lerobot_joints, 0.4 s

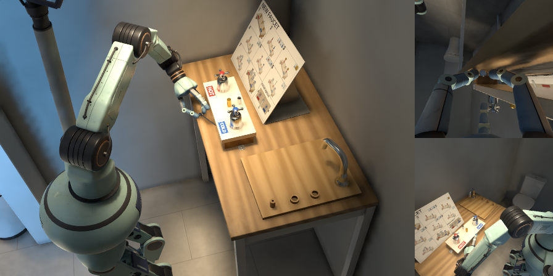R joints -54 58 83 -48 79 93, 387 283 21, 29 -74 -60, 92 4 39, 64, tips 0 -19 147, 17 10 146, -70 41 147. Torso joints 292. Base. Camera 169 -987 1323, 12 65 -75, 96 -28 -9
{"j1.pos": -53.5, "j2.pos": 57.6, "j3.pos": 83.4, "j4.pos": -47.9, "j5.pos": 78.8, "j6.pos": 92.5, "grip.pos": 45, "thumb_x.pos": 0.0, "thumb_y.pos": -19.2, "thumb_z.pos": 147.1, "index_x.pos": 16.5, "index_y.pos": 9.5, "index_z.pos": 146.2, "middle_x.pos": -70.5, "middle_y.pos": 41.1, "middle_z.pos": 146.7, "t1.pos": 291.9, "forward.pos": 0.0, "left.pos": 0.0, "turn_left.pos": 0.0}

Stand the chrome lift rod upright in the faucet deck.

{"j1.pos": -54.6, "j2.pos": 54.6, "j3.pos": 89.8, "j4.pos": -52.5, "j5.pos": 73.0, "j6.pos": 92.1, "grip.pos": 45, "thumb_x.pos": 0.0, "thumb_y.pos": -19.1, "thumb_z.pos": 147.1, "index_x.pos": 16.9, "index_y.pos": 9.6, "index_z.pos": 146.2, "middle_x.pos": -70.5, "middle_y.pos": 41.2, "middle_z.pos": 146.6, "t1.pos": 291.9, "forward.pos": 0.1, "left.pos": 0.0, "turn_left.pos": 0.0}
